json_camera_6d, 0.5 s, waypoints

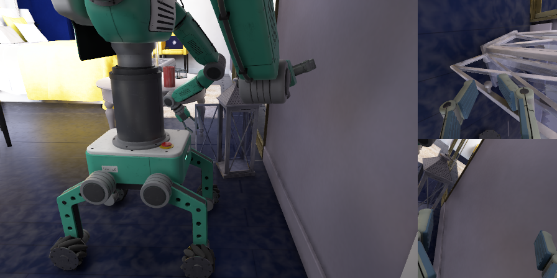R 179 -154 637, 39 -27 88, 85 -26 -46, 116. L -85 -58 1521, 57 75 34, 82 -57 -11, 30. Base. Camera 741, 1 -93 -37
{"right": {"position": [0.179, -0.154, 0.637], "rotation": [-0.355, -0.926, -0.125, 0.849, -0.264, -0.458], "gripper": 0.116}, "left": {"position": [-0.085, -0.058, 1.521], "rotation": [-0.111, -0.344, 0.932, 0.816, -0.567, -0.112], "gripper": 0.030}, "base": [0.000, 0.000, 0.000]}

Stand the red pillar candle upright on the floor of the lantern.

{"right": {"position": [0.179, -0.154, 0.637], "rotation": [-0.356, -0.926, -0.125, 0.849, -0.265, -0.458], "gripper": 0.116}, "left": {"position": [-0.131, -0.122, 1.483], "rotation": [-0.491, -0.214, 0.844, 0.661, -0.723, 0.201], "gripper": 0.033}, "base": [0.000, 0.000, 0.000]}
